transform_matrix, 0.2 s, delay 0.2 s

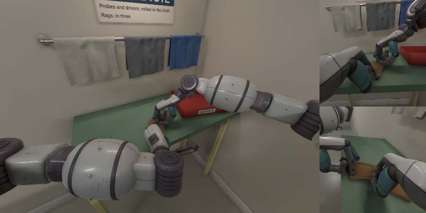R 715 -184 14, -25 13 -96, 45 89 0, 0, tips 24 51 133, 28 66 135, 9 55 79. L 641 -144 15, 56 -35 -76, -81 -41 -41, 0, tips 30 -54 100, 27 -52 150, 8 -54 93. Base. Head -17 33. Camera 265 -26 438, 80 -25 -54, -29 -96 0
right matrix: -0.856 0.450 -0.254 0.715 0.431 0.893 0.130 -0.184 0.285 0.002 -0.958 0.014; gripper: 0.000; thumb: 0.024 0.051 0.133; index: 0.028 0.066 0.135; middle: 0.009 0.055 0.079
left matrix: 0.167 -0.814 0.556 0.641 -0.845 -0.409 -0.345 -0.144 0.508 -0.412 -0.756 0.015; gripper: 0.000; thumb: 0.030 -0.054 0.100; index: 0.027 -0.052 0.150; middle: 0.008 -0.054 0.093
base: 0.000 0.000 0.000
head: -0.297 0.576

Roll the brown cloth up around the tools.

right matrix: -0.872 0.452 -0.187 0.718 0.443 0.892 0.092 -0.186 0.208 -0.003 -0.978 0.015; thumb: 0.025 0.056 0.131; index: 0.029 0.062 0.133; middle: 0.009 0.055 0.081
left matrix: 0.168 -0.817 0.551 0.641 -0.848 -0.405 -0.342 -0.144 0.503 -0.410 -0.761 0.009; thumb: 0.030 -0.055 0.100; index: 0.028 -0.046 0.147
